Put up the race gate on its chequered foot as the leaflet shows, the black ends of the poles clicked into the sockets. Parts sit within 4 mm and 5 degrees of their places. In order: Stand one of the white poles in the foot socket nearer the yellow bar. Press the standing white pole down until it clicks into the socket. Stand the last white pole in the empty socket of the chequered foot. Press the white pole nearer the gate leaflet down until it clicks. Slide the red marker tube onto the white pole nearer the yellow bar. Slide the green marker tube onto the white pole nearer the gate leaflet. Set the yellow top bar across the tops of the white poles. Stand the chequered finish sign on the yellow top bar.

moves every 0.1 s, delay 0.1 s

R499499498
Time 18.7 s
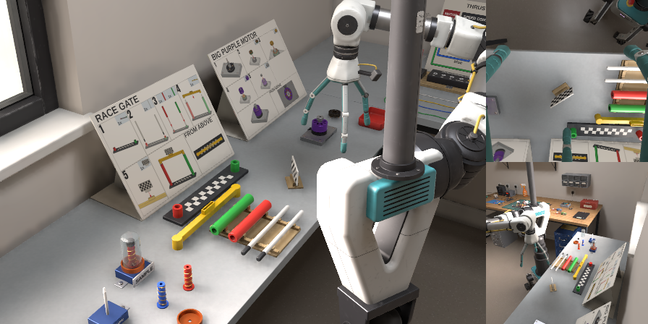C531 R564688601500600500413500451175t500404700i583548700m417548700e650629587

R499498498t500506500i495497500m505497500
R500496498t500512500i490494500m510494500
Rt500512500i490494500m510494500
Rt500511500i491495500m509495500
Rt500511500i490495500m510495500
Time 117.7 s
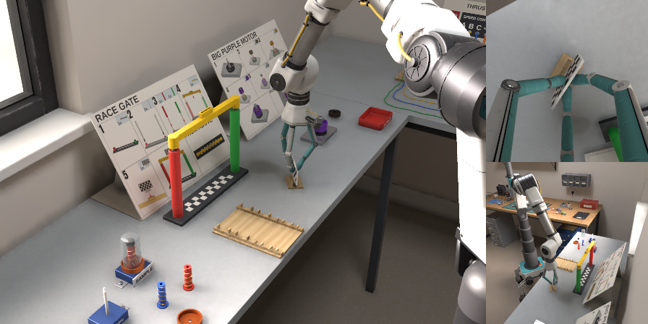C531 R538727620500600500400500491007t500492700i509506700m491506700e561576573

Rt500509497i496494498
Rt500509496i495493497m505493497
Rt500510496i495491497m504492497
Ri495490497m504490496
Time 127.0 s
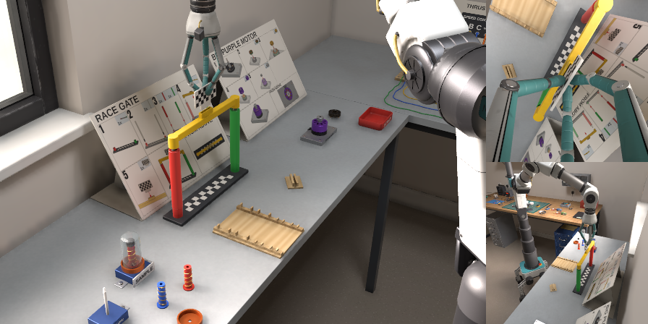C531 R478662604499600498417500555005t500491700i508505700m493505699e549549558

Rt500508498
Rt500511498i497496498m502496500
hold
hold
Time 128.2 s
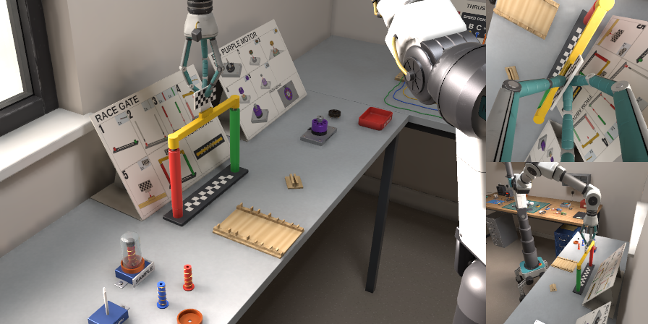C531 R477664605502600495417504556003t500492700i507505699m494505700e547553559

R502502499
R502499499
R502498499t500502498i502499500m497499499
Rt500503498i503498501m496498499
Rt500504497i503497501m495497499
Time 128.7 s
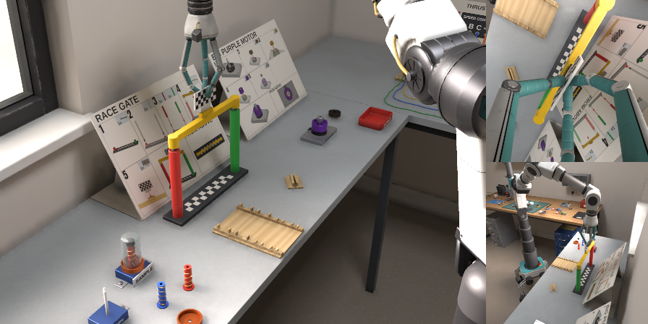C531 R478664605502600495417504556005t500492700i507505699m493505699e547553559

Rt500506497i503496501m495496500
Rt500508497i502495500m497495500
Rt500510498i500495499m500495501
R501497498
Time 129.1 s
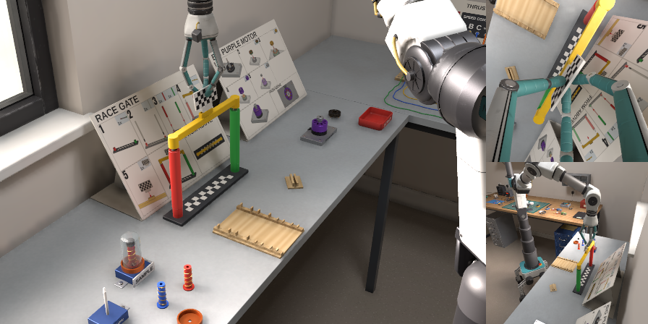C531 R478664605502600495417504556007t500492699i509505701m489505699e547553559

R501495498
R501493498t500501500i498498499m504499499
R502491499t500502500i497497498m506499498
R502492499t500503499i496496497m508497497
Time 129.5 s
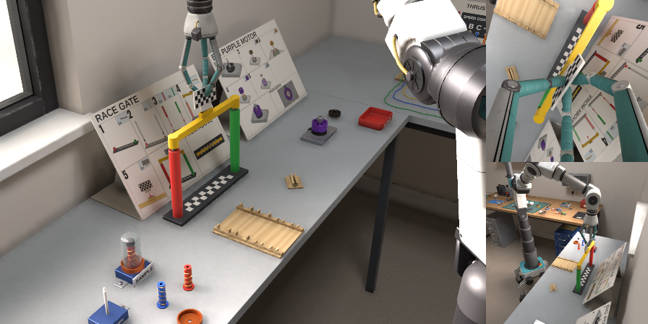C531 R477663605502600495417504556007t500492700i508506700m491506700e547553559

Rt500505498i496495497m508495496
Rt500507496i497495497m505494496
Rt500509496m501494498
hold
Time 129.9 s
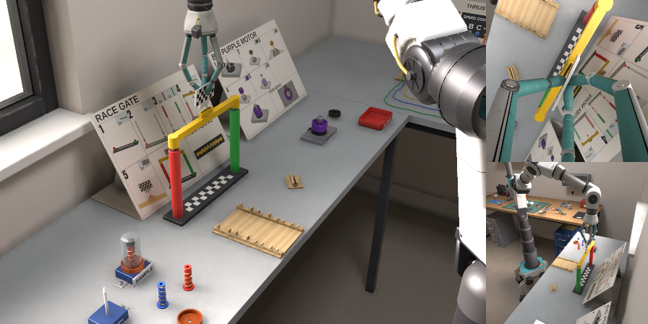C531 R477662605502600495417504556002t500492699i507504698m496505698e547552559

hold
R502498499500500500500
R501499499499500498500
R500500499498501496500
R499502499497501495500
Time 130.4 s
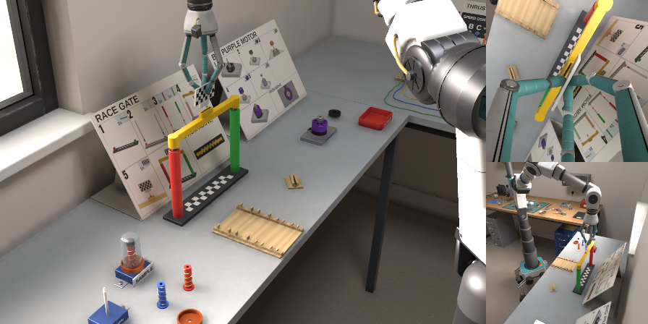C531 R477661605503600495417505556002t500492699i507504698m496505698e547553559

R499503499496502494500
R501503499
R502504499498501497500
R502503499
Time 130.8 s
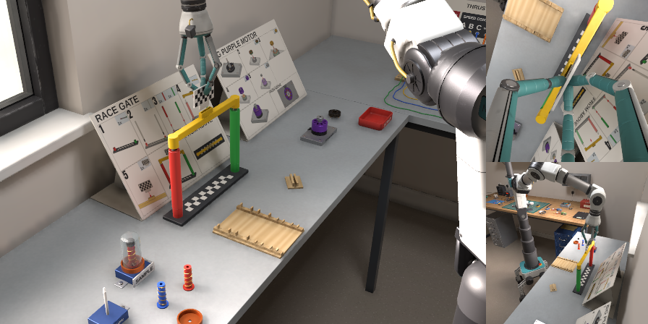C531 R477663605509599491419513557002t500492699i507504698m496505698e543559561

R503503498
R502502498
R502502498
R503498498
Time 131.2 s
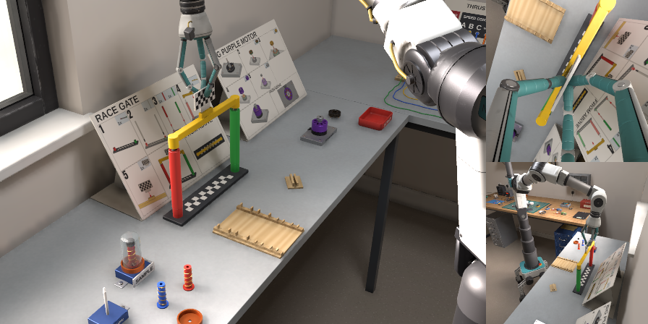C531 R477664605510599490419514557002t500492699i507504698m496505698e542560561

hold
hold
hold
hold
